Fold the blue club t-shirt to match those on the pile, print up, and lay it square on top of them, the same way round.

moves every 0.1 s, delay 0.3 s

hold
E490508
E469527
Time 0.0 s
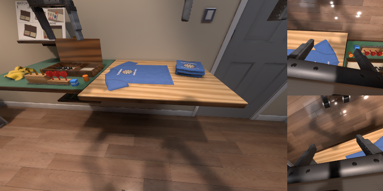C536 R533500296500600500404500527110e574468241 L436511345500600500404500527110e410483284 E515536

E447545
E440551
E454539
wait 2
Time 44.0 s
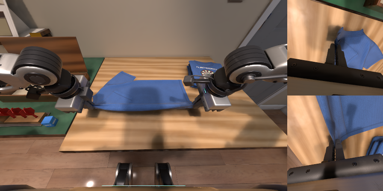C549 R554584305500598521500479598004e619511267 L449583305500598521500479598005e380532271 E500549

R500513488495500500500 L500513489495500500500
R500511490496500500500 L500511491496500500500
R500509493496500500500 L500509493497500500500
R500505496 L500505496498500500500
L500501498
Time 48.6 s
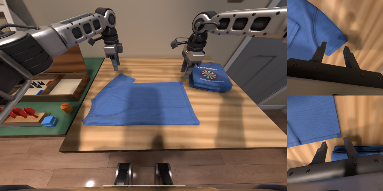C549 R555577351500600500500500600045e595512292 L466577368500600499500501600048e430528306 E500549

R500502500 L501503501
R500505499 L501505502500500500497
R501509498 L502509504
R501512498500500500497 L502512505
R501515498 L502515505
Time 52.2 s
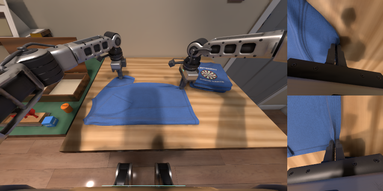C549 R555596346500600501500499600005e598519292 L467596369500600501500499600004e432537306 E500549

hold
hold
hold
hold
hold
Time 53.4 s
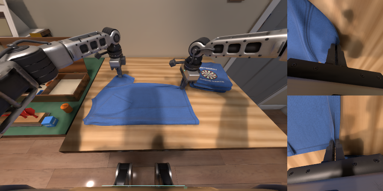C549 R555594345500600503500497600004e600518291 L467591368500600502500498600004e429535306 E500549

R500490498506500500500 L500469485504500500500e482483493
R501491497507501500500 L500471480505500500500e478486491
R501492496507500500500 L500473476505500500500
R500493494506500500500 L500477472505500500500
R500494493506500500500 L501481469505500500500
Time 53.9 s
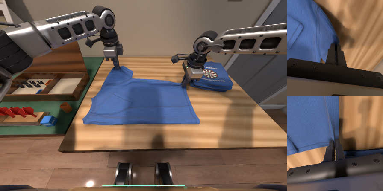C549 R555587344500599514500486599004e603514287 L467573362500599511500489599004e420526303 E500549

R500494493507500500500 L501484467505500500500
R500496493507500500500 L500489466505500500500
R500499493507500500500 L500495465505500500500
R500500493507500500500 L501500465504500500500
R500502492506500500500 L501505464504500500500
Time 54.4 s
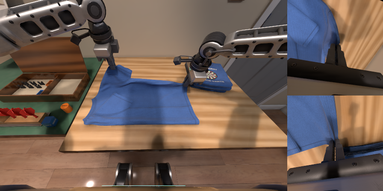C549 R555585340500597526500474597004e608512282 L467563346500598521500479598004e408522297 E500549

R500503492506500500500 L501510465505500500500e485502489
R500503492506500500500 L500514467505500500500e488501490
R500503492506500500500 L500516469504500500500
R501504493506500500500e505501494 L501518473502500500500
R500505494506500500500 L501519477
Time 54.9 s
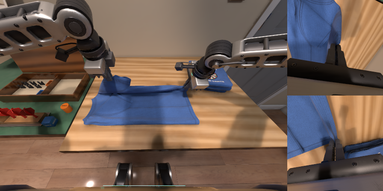C549 R555585336500593538500462593004e612513278 L467565327500595531500469595004e399522291 E500549

R500504495505500500500 L500519481
R500504495504500500500 L500518485
L500511491
hold
hold
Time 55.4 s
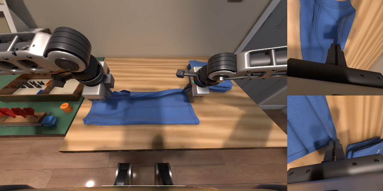C549 R555587333500588547500453588004e615514275 L467575314500594534500466594004e395525289 E500549

R500501500 L500500500
hold
hold
hold
R500501499502500500500 L500504498
R500502498504500500500e505508497 L500508496
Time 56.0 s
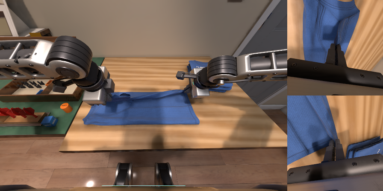C549 R555588332500588548500452588004e615515274 L467576312500594534500466594004e395527289 E500549

R501503497506500500500e506511496 L500512495
R501503497507500500500 L500514494
R500504497507500500500 L500516493501500500500
R500505496507500500500 L500517493
R500504496507500500500 L500516494
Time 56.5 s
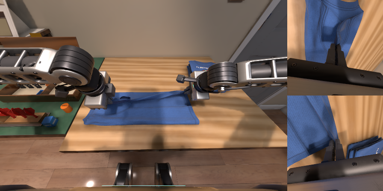C549 R555589332500584554500446584004e616518273 L467581311500594534500466594004e395529289 E500549

R500504496507500500500 L500515495
R500503497506500501500 L500513496
R500502498505500501500 L500510497
L501506498
hold
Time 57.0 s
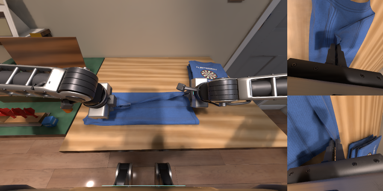C549 R555591330500576565500435576004e618522272 L467589307500594534500466594004e395533289 E500549

R500500500
hold
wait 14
R500498499498500500511 L500499498498500500512
R500496497496500500525 L500498496496500500526
R501494495493500499500 L499496495493500500500
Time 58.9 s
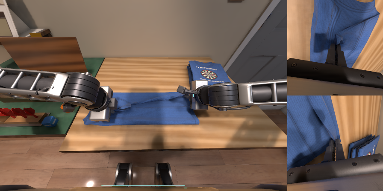C549 R555591329500574567500433574004e619524271 L467591307500594534500466594004e395535289 E500549

R501493493491500499508 L499495493491500500508
R500491491490500500500 L500494491491500500500
R500490489489500500500 L501491491491500500500
R500486487487500500500 L501485492491500500500
R500483487485500500500 L500479493491500500500
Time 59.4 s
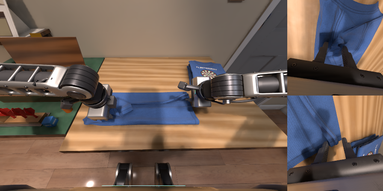C549 R555589327500581558500442581037e619521270 L467589304500597524500476597038e395534288 E500549

R500478486483500500500 L500475495491500500500
R500474486483500500503 L500474497493500500503
R500476488485500500500 L500477499495500500500
R499482490488500500500 L500482501497500500500e501487500
R499490494493500500500 L500490502e501492500
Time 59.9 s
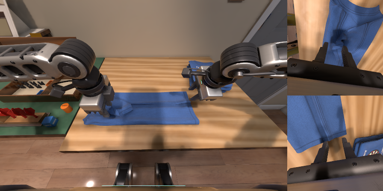C549 R555579320500594535500465594037e619514268 L467579300500600507500493600039e396529289 E500549

L500496501
hold
hold
hold
hold
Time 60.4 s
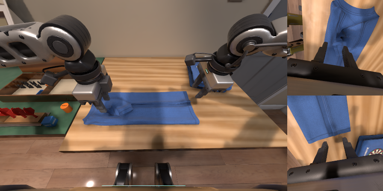C549 R555572316500598521500479598040e617510269 L467572300500600504500496600041e396525289 E500549

L501504507499500500489
L501508514498500500476
L502511517
L502512518499500500489
L501514518
L501516519499500500495
L501518518
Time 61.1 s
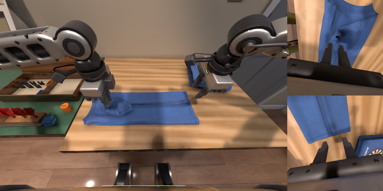C549 R555572316500598521500479598040e617510269 L468576306500600502500498600004e397526290 E500549

L501519517
L501519514
L501518509
L500517500500500500500
L500514492
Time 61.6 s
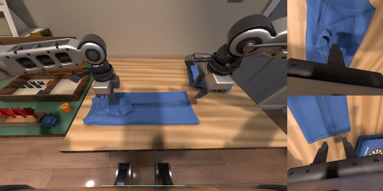C549 R555572316500598521500479598040e617510269 L469586316500600500500500600000e401532293 E500549

L500509487
L500503484
L500500484
L500500484e495496497
L500500484
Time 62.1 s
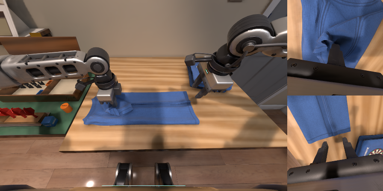C549 R555572316500598521500479598040e617510269 L469592313500600500500500600000e400535293 E500549

L500500484
L500500484
L500500484
L501500484
L501500484
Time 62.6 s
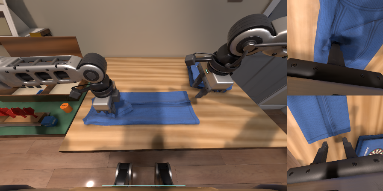C549 R555572316500598521500479598040e617510269 L469592304500600500500500600000e398534291 E500549

L500499484
L500498485
L500493487
L500487490
L500479495
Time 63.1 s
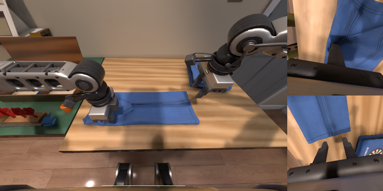C549 R555572316500598521500479598040e617510269 L469592296500600500500500600000e397535290 E500549

L500474500
L500471507
L500472512
L500476516
L500482517
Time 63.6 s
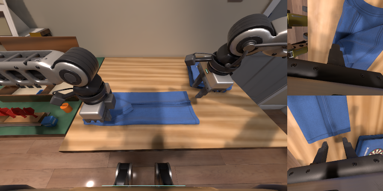C549 R555572316500598521500479598040e617510269 L469582293500600500500500600000e397531290 E500549

L500490512
hold
hold
hold
B500500495
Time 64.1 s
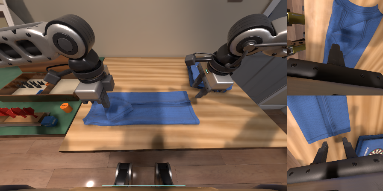C549 R555572316500598521500479598040e617510269 L469572300500600500500500600000e398526291 E500549

B500500481
R501500500 B500500464
L501500500 B500500454
R501500499 B500500457
B500500471
hold
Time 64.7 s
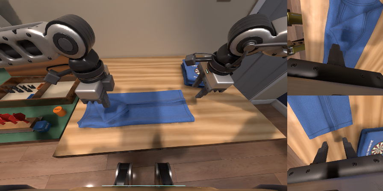C549 R555572316500598521500479598040e617510271 L469572300500600500500500600000e397526289 E500549

R499500501 L499500500
hold
hold
hold
R499500498500504501500 L506500508500504500510
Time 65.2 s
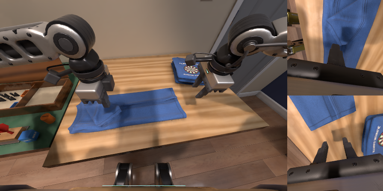C549 R555572316500598521500479598040e618510268 L469572300500600500500500600000e398526291 E500549

R499500496500507502500 L513500516500508500500
R499501496500509503500 L517501520500510500500
R498501495500510503500 L518501521500510500505
R497501495500511503500 L519500522500511500500
R497501495501512503500 L521500524500513500507
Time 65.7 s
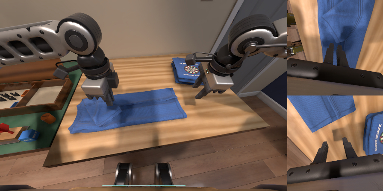C549 R555572315499598521507479598040e618510268 L472572304500600500507500600010e401526293 E500549

R497501494501513504500 L522501524501514500500
R497502494500514504500 L523501524501514500507
R497502494500514504500 L524501523500514499500
R496503495500514504500 L525501523500515499508
R495503495500515504500 L526501520501515500500
